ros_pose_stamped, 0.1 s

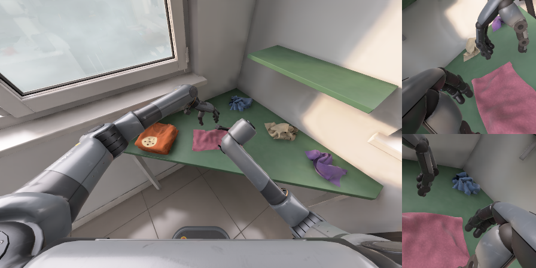R 550 -171 878, 13 3 -99, 88 -47 10, 62, tips 17 7 123, 27 86 125, 6 86 124, -16 87 121. L 651 -43 879, -4 -14 -99, -24 96 -13, 62, tips 17 -7 123, 27 -86 125, 6 -86 125, -16 -86 121. Base. Head 0 50. Camera 126 0 1406, 64 0 -77, 0 -100 0
right_pose: {position: {x: 0.5503, y: -0.1715, z: 0.8777}, orientation: {x: 0.855, y: 0.514, z: 0.063, w: 0.020}}
right_gripper: {position: 0.0621}
right_thumb: {thumb_x: 0.0169, thumb_y: 0.0074, thumb_z: 0.1234}
right_index: {index_x: 0.0271, index_y: 0.0861, index_z: 0.1250}
right_middle: {middle_x: 0.0056, middle_y: 0.0860, middle_z: 0.1245}
right_ring: {ring_x: -0.0161, ring_y: 0.0865, ring_z: 0.1206}
left_pose: {position: {x: 0.6510, y: -0.0430, z: 0.8795}, orientation: {x: 0.117, y: -0.990, z: 0.068, w: 0.028}}
left_gripper: {position: 0.0622}
left_thumb: {thumb_x: 0.0166, thumb_y: -0.0072, thumb_z: 0.1234}
left_index: {index_x: 0.0271, index_y: -0.0860, index_z: 0.1248}
left_middle: {middle_x: 0.0056, middle_y: -0.0858, middle_z: 0.1248}
left_ring: {ring_x: -0.0161, ring_y: -0.0858, ring_z: 0.1213}
base: {forward: 0.0000, left: 0.0000, turn_left: 0.000}
head: {pan: 0.001, tilt: 0.881}

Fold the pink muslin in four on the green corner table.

right_pose: {position: {x: 0.5505, y: -0.1615, z: 0.8765}, orientation: {x: 0.851, y: 0.521, z: 0.063, w: 0.020}}
right_gripper: {position: 0.0618}
right_thumb: {thumb_x: 0.0170, thumb_y: 0.0075, thumb_z: 0.1234}
right_index: {index_x: 0.0266, index_y: 0.0863, index_z: 0.1249}
right_middle: {middle_x: 0.0056, middle_y: 0.0855, middle_z: 0.1245}
right_ring: {ring_x: -0.0160, ring_y: 0.0866, ring_z: 0.1205}
left_pose: {position: {x: 0.6481, y: -0.0301, z: 0.8783}, orientation: {x: 0.126, y: -0.989, z: 0.068, w: 0.027}}
left_thumb: {thumb_x: 0.0166, thumb_y: -0.0069, thumb_z: 0.1234}
left_index: {index_x: 0.0267, index_y: -0.0857, index_z: 0.1247}
left_middle: {middle_x: 0.0056, middle_y: -0.0856, middle_z: 0.1248}
left_ring: {ring_x: -0.0157, ring_y: -0.0860, ring_z: 0.1213}
base: {forward: 0.0032, left: 0.0000, turn_left: -0.022}
